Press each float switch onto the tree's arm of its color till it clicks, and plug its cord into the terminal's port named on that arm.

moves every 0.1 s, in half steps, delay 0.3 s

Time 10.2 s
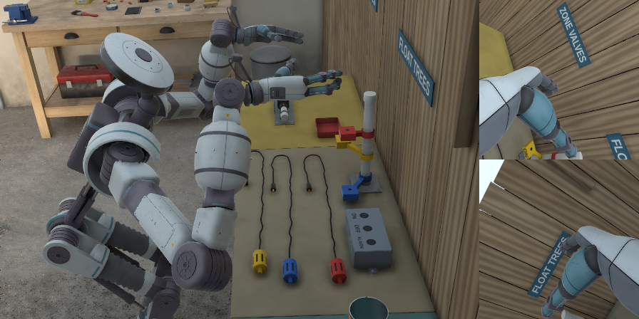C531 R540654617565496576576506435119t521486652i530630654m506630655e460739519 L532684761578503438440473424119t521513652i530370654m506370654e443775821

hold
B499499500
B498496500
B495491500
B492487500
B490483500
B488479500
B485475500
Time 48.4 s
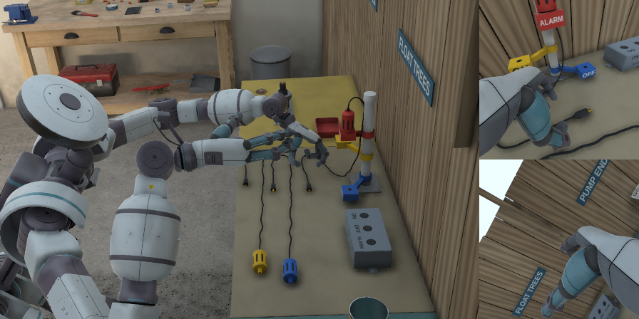C531 R501654541565496576576506435119t521486652i530630654m506630655e421739443 L543785699496592462400498505034t524479638i523405640m509445592e410749752

hold
hold
L499510486t500496495i501504495
L499522472500498500500t500493495i501507495e502502498
L496536456t500490496i501504497
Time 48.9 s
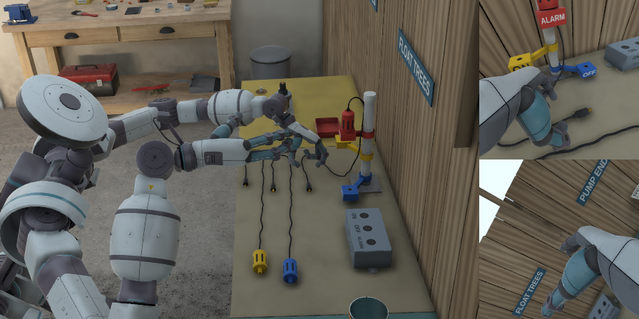C531 R501654541565496576576506435119t521486652i530630654m506630655e421739443 L543785699496592462400498505034t524479638i523405640m509445592e410749752

L496540450500496500500t500498499i500504500
L496544454i501505500
L496540466t501502500
L499532480t500497500
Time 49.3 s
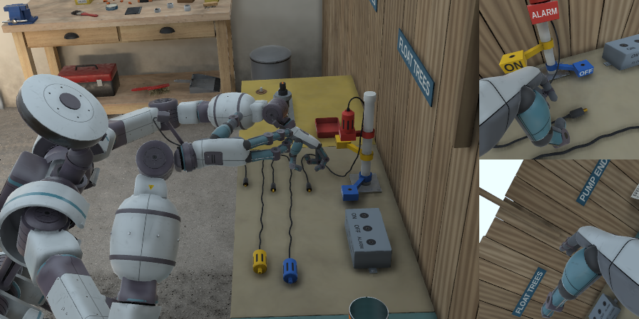C531 R501654541565496576576506435119t521486652i530630654m506630655e421739443 L543790692496592461400498504023t524471633i525410635m509445592e411751751

L499528486t500497499i500502499
L500522490t501491497i501508497m500500498
L500516492t500499500i500499500m500500501
L500508498t500500501
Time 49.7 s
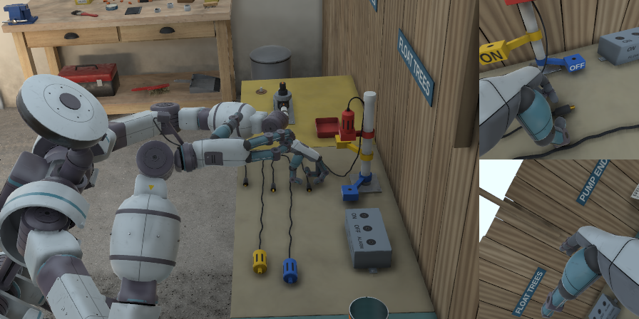C531 R501654541565496576576506435119t521486652i530630654m506630655e421739443 L542798686497592461400498502021t524471633i526415635m509445592e411754750

Li499496502
hold
L500502500i500499501
Lt500499500i500501501
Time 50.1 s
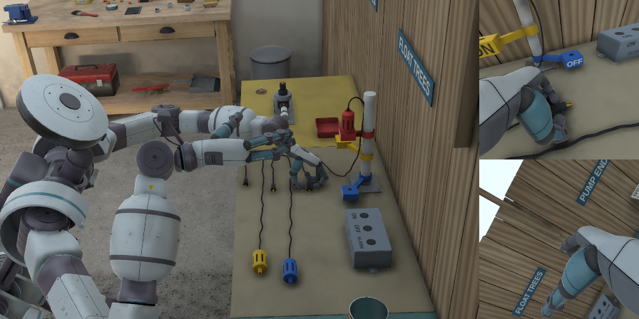C531 R501654541565496576576506435119t521486652i530630654m506630655e421739443 L542801685497592461400498502017t524468633i526416634m509445593e411755749

Lt500495500i501504500
Li500505500
Li500505500
Li500504500
Lt499498500i500504500
Li500504500
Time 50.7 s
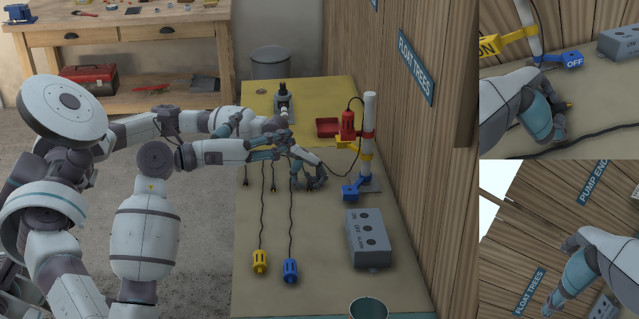C531 R501654541565496576576506435119t521486652i530630654m506630655e421739443 L542801685497592461400498502012t525465633i526420635m509445593e411755749

Lt500497500i501504500
Lt500497500i501505500
Lt500499499i500502499m500500499
Lt500493497i501507496m500500496
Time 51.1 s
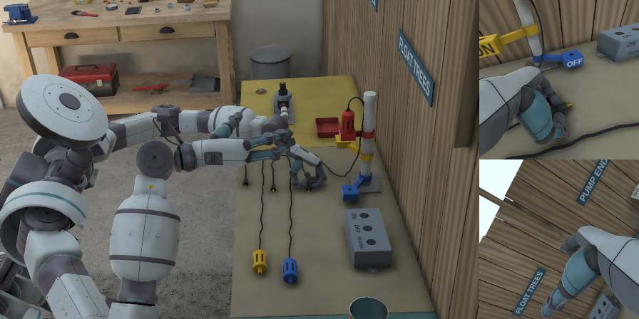C531 R501654541565496576576506435119t521486652i530630654m506630655e421739443 L542801685497592461400498502007t524463633i526424635m509445593e411755749

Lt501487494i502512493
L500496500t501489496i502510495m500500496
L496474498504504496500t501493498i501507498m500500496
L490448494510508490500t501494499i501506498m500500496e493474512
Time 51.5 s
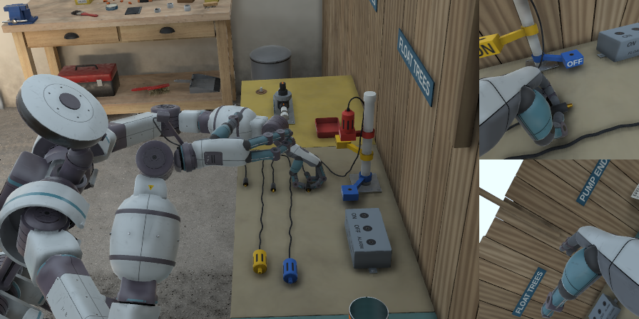C531 R501654541565496576576506435119t521486652i530630654m506630655e421739443 L542801685497592461400498502005t524461632i527426634m509445591e411755749

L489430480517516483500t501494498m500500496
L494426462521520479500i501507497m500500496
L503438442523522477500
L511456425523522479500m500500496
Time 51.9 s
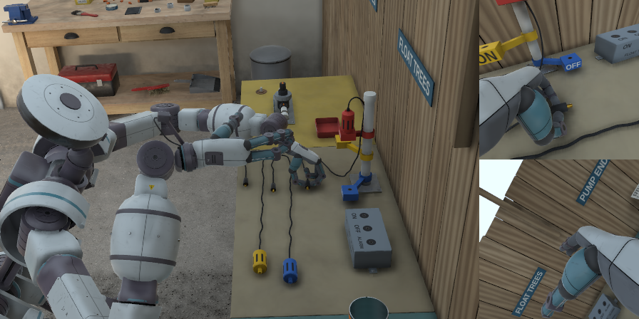C531 R501655541565496576576506435119t521486652i530630654m506630655e421739443 L541794684500594466400502506005t524461633i527426635m509445586e410751751

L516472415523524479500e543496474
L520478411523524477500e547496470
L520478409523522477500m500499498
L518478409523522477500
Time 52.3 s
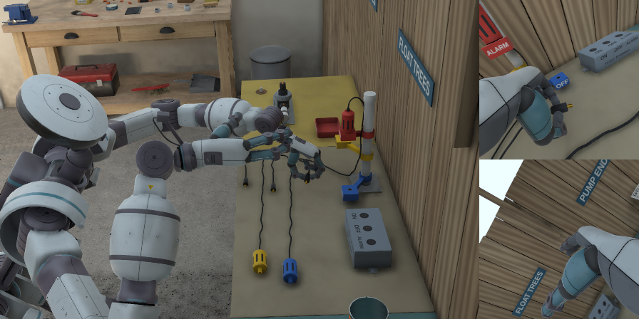C531 R501654541565496576576506435119t521486652i530630654m506630655e421739443 L542783672511598481404516524005t524461633i527427635m509445581e416750748

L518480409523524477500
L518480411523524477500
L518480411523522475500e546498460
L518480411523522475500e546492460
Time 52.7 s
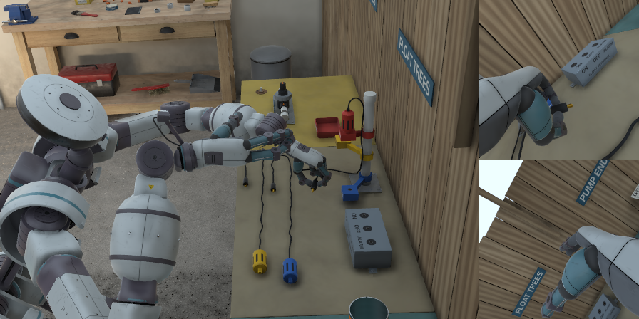C531 R501654541565496576576506435119t521486652i530630654m506630655e421739443 L547778654525597495413525543005t524461633i527427635m509444579e426750740

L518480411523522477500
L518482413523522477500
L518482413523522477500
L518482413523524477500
